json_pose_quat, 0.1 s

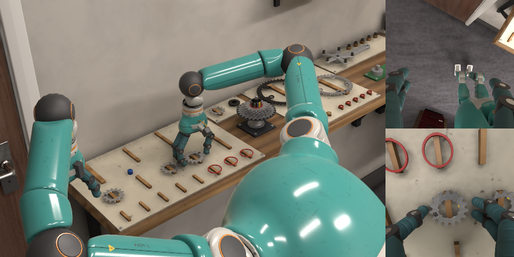R 462 -329 863, 1 2 -100, 43 90 2, 71, tips 0 -44 146, 12 44 147, -12 44 147. L 399 252 1105, 0 0 -100, 0 -100 0, 126, tips 0 75 145, 12 -74 147, -12 -74 147. Base. Camera -331 964 1913, 44 -72 -53, -87 -50 -5
{"right": {"position": [0.462, -0.329, 0.863], "rotation": [0.002, 0.219, 0.976, 0.011], "gripper": 0.071, "thumb": [0.000, -0.044, 0.146], "index": [0.012, 0.044, 0.147], "middle": [-0.012, 0.044, 0.147]}, "left": {"position": [0.399, 0.252, 1.105], "rotation": [0.000, 1.000, 0.000, 0.000], "gripper": 0.126, "thumb": [0.000, 0.075, 0.145], "index": [0.012, -0.074, 0.147], "middle": [-0.012, -0.074, 0.147]}, "base": [0.000, 0.000, 0.000]}

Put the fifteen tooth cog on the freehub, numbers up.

{"right": {"position": [0.462, -0.329, 0.861], "rotation": [0.003, 0.219, 0.976, 0.011], "thumb": [0.000, -0.045, 0.146], "middle": [-0.012, 0.043, 0.147]}}
